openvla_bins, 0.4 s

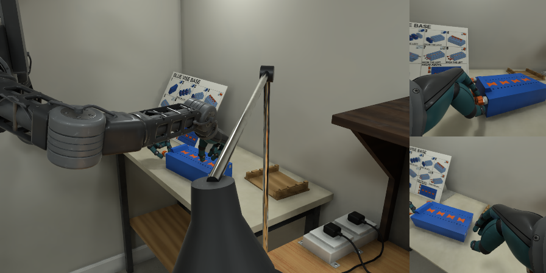R 9 62 1142, -24 77 59, 77 -22 60, 20, tips 15 29 124, 24 64 125, 6 64 125, -10 40 66. L -152 61 1410, 56 82 -7, -72 44 -54, 14, tips 15 -26 124, 16 -66 125, 6 -44 72, -10 -40 64. Base. Camera 595, 0 -94 -34

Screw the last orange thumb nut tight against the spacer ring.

128 128 128 128 128 128 55 128 128 128 128 128 128 128 128 128 128 128 128 128 128 128 73 108 187 17 128 124 128 128 132 128 128 128 130 128 128 130 128 128 128
